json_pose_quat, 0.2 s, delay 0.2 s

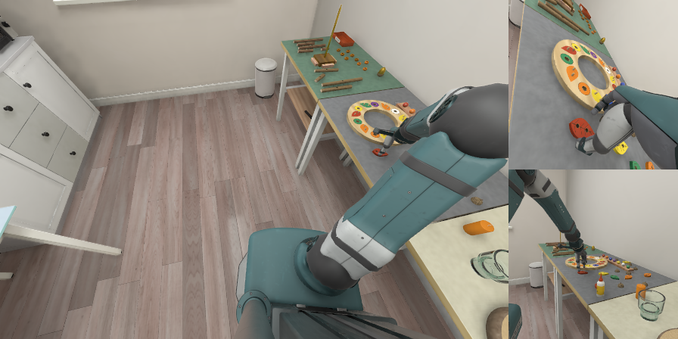R 527 -339 38, -3 -5 -100, 84 -54 0, 34, tips 15 13 125, 15 80 125, 6 44 74. Base. Camera 8 178 628, 53 4 -85, 7 -100 0
{"arm": {"position": [0.527, -0.339, 0.038], "rotation": [0.016, 0.876, 0.481, -0.026], "gripper": 0.034, "thumb": [0.015, 0.013, 0.125], "index": [0.015, 0.080, 0.125], "middle": [0.006, 0.044, 0.074]}, "base": [0.000, 0.000, 0.000]}

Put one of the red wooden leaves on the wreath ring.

{"arm": {"position": [0.527, -0.339, 0.017], "rotation": [0.016, 0.875, 0.484, -0.028], "index": [0.015, 0.081, 0.125]}}
